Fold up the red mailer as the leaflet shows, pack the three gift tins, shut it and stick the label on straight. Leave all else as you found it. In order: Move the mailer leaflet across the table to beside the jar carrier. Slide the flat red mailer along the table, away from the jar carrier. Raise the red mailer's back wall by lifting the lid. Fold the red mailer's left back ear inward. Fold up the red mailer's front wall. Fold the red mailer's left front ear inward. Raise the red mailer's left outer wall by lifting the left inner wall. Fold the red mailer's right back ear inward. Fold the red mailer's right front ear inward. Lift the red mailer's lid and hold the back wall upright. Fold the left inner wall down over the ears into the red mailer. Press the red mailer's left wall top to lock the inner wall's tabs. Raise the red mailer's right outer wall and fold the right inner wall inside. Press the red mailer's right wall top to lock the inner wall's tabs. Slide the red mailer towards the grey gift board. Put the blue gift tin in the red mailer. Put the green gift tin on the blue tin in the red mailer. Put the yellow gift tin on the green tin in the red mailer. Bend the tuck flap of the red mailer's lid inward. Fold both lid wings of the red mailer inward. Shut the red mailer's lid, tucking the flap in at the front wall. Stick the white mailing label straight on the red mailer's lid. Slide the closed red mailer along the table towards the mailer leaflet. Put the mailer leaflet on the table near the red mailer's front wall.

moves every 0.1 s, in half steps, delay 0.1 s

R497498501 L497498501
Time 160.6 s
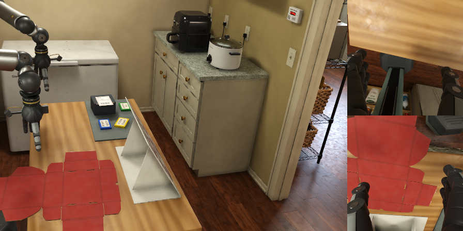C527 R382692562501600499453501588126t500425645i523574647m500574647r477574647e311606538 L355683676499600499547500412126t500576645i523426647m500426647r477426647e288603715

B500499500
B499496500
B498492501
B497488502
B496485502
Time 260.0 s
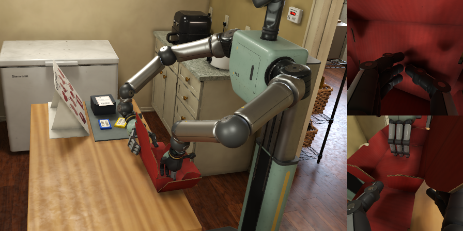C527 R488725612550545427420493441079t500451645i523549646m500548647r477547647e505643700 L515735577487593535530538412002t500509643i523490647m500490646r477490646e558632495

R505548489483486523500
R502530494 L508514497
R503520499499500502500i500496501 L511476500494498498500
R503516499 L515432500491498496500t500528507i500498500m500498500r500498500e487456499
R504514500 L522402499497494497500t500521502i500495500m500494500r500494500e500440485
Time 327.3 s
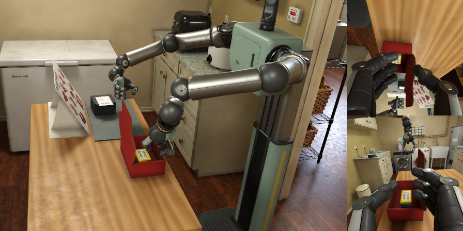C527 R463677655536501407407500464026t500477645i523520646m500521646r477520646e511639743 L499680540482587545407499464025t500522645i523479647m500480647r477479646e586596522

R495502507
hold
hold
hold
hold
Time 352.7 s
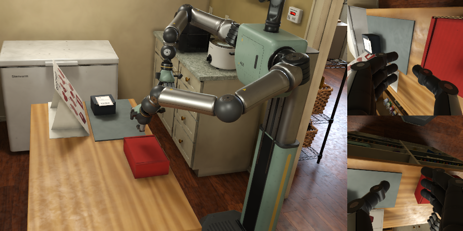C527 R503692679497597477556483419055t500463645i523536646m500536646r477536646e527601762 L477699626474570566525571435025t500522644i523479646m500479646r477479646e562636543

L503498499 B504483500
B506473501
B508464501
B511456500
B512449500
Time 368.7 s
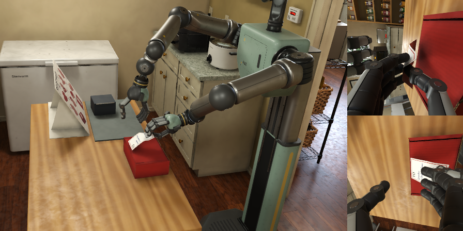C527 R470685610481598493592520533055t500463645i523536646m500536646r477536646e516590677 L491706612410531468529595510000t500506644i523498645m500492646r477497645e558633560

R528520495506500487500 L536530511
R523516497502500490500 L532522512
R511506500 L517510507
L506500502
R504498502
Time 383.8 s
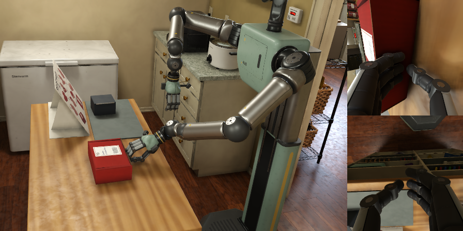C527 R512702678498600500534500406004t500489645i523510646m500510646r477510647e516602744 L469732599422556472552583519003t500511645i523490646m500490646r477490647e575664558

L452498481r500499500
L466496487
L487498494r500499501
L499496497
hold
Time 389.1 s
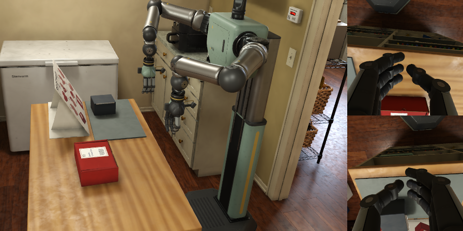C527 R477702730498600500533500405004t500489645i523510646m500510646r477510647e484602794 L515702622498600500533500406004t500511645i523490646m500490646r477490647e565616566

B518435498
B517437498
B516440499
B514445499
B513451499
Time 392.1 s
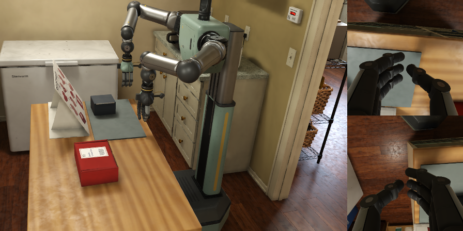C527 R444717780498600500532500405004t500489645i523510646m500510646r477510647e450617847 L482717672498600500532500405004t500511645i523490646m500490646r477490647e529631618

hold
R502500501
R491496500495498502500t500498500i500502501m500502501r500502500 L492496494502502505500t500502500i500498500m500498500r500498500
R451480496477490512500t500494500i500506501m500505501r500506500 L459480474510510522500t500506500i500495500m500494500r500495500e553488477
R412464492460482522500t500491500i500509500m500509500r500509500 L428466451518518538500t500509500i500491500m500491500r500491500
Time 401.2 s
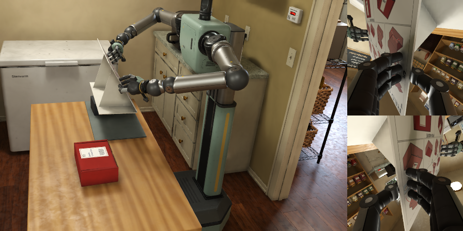C527 R422675762480526405586459471003t500490644i523510646m500510646r477511646e487631883 L453674667429527566446541426002t500508644i523487647m500488645r477487646e579633609

B496537501
R505496498 B496544501
B496550500
B495555500
B494560501
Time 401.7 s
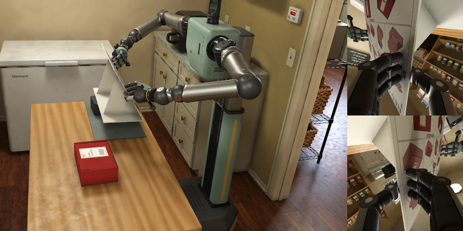C527 R432674740480526405586459471003t500490644i523510646m500510646r477511646e496631864 L463674645429526566446541426002t500508644i523487647m500488645r477487646e588633589

B494562501
B494566501
B493568501
B493571501
B493571501
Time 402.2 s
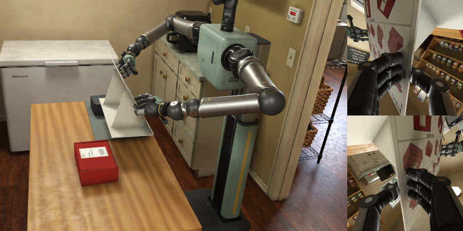C527 R447674706481526405586459471003t500490644i523510646m500510646r477511646e510631831 L478674612429526565447541426002t500508644i523487647m500488645r477487646e602633557

B494570501
B494569501
B494566500
B494564500
B494560501
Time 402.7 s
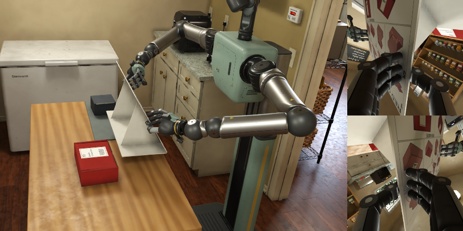C527 R462674671481526405587459471003t500490644i523510646m500510646r477511646e525631796 L493674576429526565447541426002t500508644i523487647m500488645r477487646e618633523

B494555501
B495551501
B496545500
B497538500
Rt500517491m500490496 Lt500484491m500506498r500511495 B497531500
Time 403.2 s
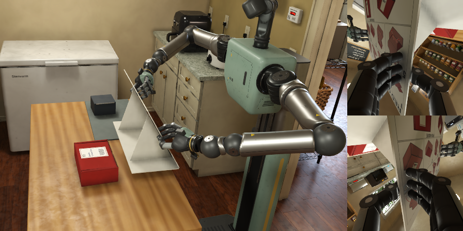C527 R474674645481526405587459471003t500490644i523510646m500510646r477511646e537631769 L506674550429526565447541426002t500508644i523487647m500488645r477487646e631633496

B498523501
B498516500
B499508500
hold
hold
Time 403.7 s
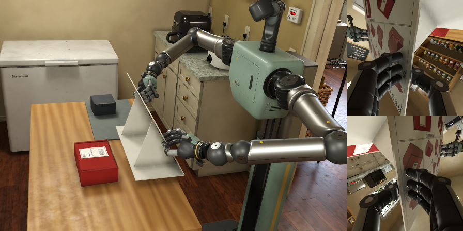C527 R478674636481526405587459471003t500490644i523510646m500510646r477511646e542631759 L510674542429526565447541426002t500508644i523487647m500488645r477487645e636633485

hold
hold
hold
hold
hold
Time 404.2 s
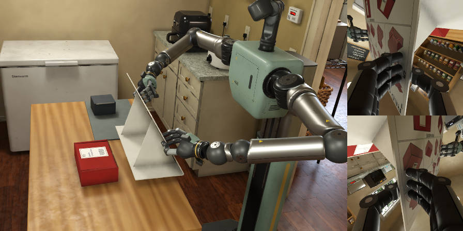C527 R478674637481526405587459472003t500490644i523510646m500510646r477511646e542631759 L509674542429526565447541426003t500508644i523487647m500488645r477488645e636633485

hold
R501502503 L501502503
R501528503t500521488i500488495m500487494r500490496 L501528503t500480488i500517493m500508497r500513495
R500554504t500522487r500489496 L498554504t500479488
R499568506t500523487i500487495m500486494r500488496 L498568506t500478488m500509497
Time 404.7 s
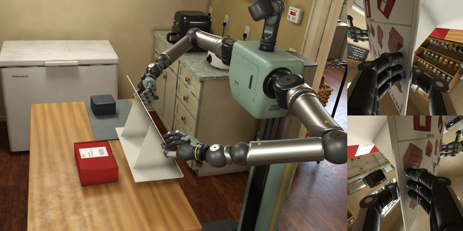C527 R478679637481526405587459472002t500490644i523510646m500510646r477510646e541631758 L509678543429526565447541426002t500508644i523487647m500488645r477488645e635634485

R499568508 L496568505r500513495
R499568506 L498568506498498499500i500518493
R501564507 L499564506
R502554505500504500500 L500554504
R501540503 L502540501
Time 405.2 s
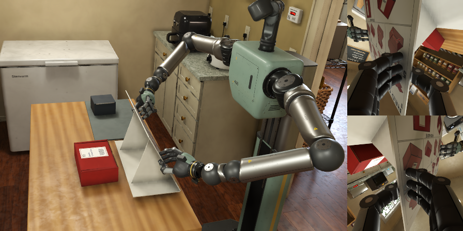C527 R477697639482526405587459472002t500490644i523510646m500510646r477510646e536636755 L508697544429526566447541426002t500508644i523488647m500488645r477488645e629641485

R502526501502504501500 L502524501
R502514501502502501500t500518491i500490496m500490496r500491497 L502514501500500500500t500483491i500513495m500506498r500510496
R502506501t500506497i500497499m500497499r500497499 L504506502t500494497i500505498m500502499r500503498
Rt500499500i500501500m500501500r500501500 Lt500501500i500499500m500499500r500499500
hold
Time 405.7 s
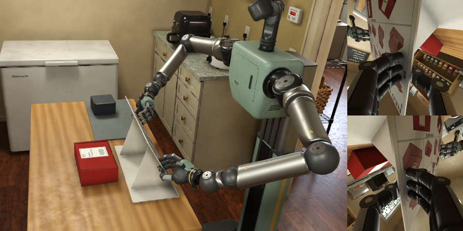C527 R477703639482526405587459472003t500489644i523510646m500510646r477510646e534639753 L508703544430526567446542427003t500509644i523488647m500488645r477488645e626644486

Ri500501500m500501500r500501500 Lt500501500i500499500m500499500r500499500
Rt500500499i500501500m500501500r500502500 Li500499500m500499500r500498500
Rt500498499i500503500m500504500r500504500 Lt500502499i500497500m500497500r500496500
Rt500493500i500509500m500508500r500507500 Lt500509500i500493500m500492501r500493501
Rt500490500i500509500r500507500 Lt500513500m500492501r500493501
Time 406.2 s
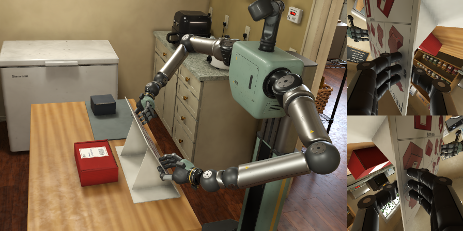C527 R477703639481526405586459471009t500486644i523513646m500513646r477513646e534639753 L508703544429526566446541426008t500512644i523485647m500485645r477485645e626644486

Rt500492500i500506500 Lt500510501i500496500
Rt500496500 Lt500505501r500498501
Lt500501500m500500501
Rt500500501m500501501 Lr500501501
Lr500501500
Lm500501500
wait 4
L500498500
R501498498 L498500499
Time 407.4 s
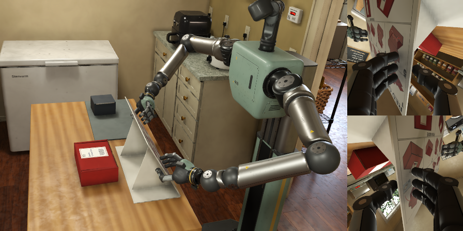C527 R477703639481526405586459471024t500478645i523520646m500520647r477519646e534639753 L508703544429526566447541426024t500521645i523480647m500479647r477480647e626644486

hold
hold
hold
R493496551506502496500t500499500i500501500m500501500r500502500 L524496456496496494500t500501500i500499500m500499500r500499500
R485494596515506491500t500495500i500505500m500505500r500505500 L546494413491492485500t500505500i500496500m500496500r500495500
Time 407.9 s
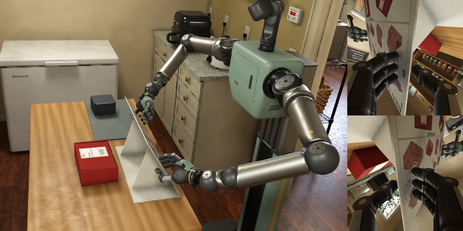C527 R477703638481526405586459471024t500478645i523520646m500520647r477519646e534639753 L507703544429526566447541426024t500521645i523480647m500480647r477480647e626644486

R499488598531514485500t500492500i500508500m500508500r500508500 L562488422485486469500t500508500i500492500m500492500r500492500
R520484579547520477500t500489500i500511500m500511500r500511500 L566484453479478452500t500511500i500490500m500490500r500490500
R529482565553522473500t500490500i500509500m500509500r500510500 L566482468476474446500t500510500i500490500m500491500r500491500
R527486558553522473500 L561486474475476448500
R515492535534514482500r500503500 L538492484484486467500
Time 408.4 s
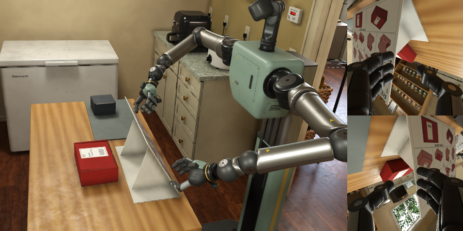C527 R478701661475557422573458446043t500469645i523530647m500530647r477530646e550629763 L522701527434557548473542413043t500531645i523470647m500470647r477470647e642631486

hold
R501500498503500499500 L500502500499500497500
hold
hold
hold
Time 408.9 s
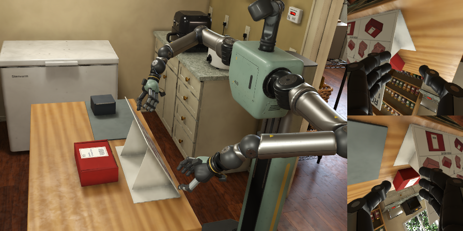C527 R480700666476570433566462436049t500465645i523533646m500533647r477533646e551628763 L527700524440570540485539409049t500535645i523467647m500467647r477467647e643629487

hold
L502498501
hold
hold
hold
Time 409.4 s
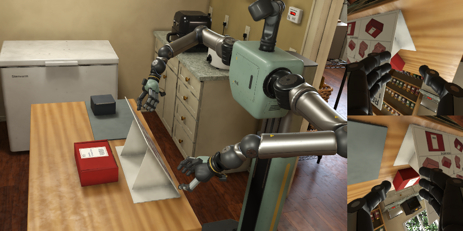C527 R480700666476570433567462436049t500465645i523533646m500533647r477533646e551628763 L527700524440570540485539409049t500535645i523467647m500467647r477467647e643629487

hold
hold
hold
hold
hold
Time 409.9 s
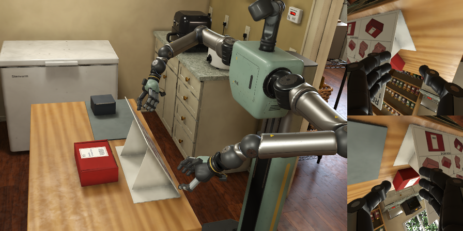C527 R480700666476570433567462436049t500465645i523533646m500533647r477533646e551628763 L527700524440570540485539409049t500535645i523467647m500467647r477467647e643629487

hold
hold
hold
hold
hold
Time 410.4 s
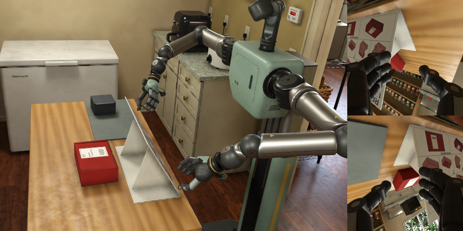C527 R480700666476570433567462436049t500465645i523533646m500533647r477533646e551628763 L527700524440570540485539409049t500535645i523467647m500467647r477467647e643629487

done
